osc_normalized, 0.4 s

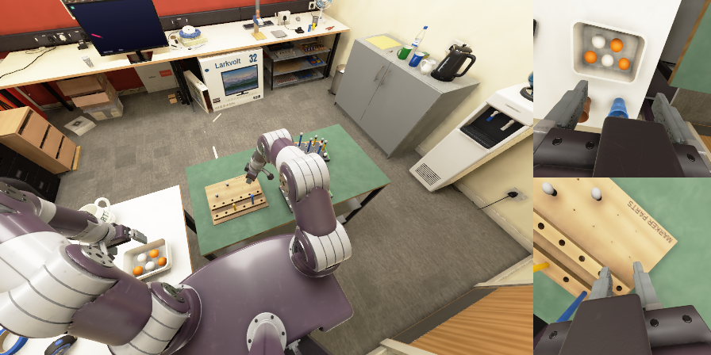R 546 -153 870, 20 23 -95, 76 -66 0, 32. L 361 384 991, 0 0 -100, 0 -100 0, 94. Base. Camera 9 -26 1704, 51 -21 -83, -38 -92 0

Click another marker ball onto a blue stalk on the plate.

[0.263, 0.471, -0.174, 0.000, 0.000, 0.000, 0.32, 0.000, 0.002, -0.001, 0.000, 0.000, 0.000, -1.00, 0.000, 0.000, 0.000]
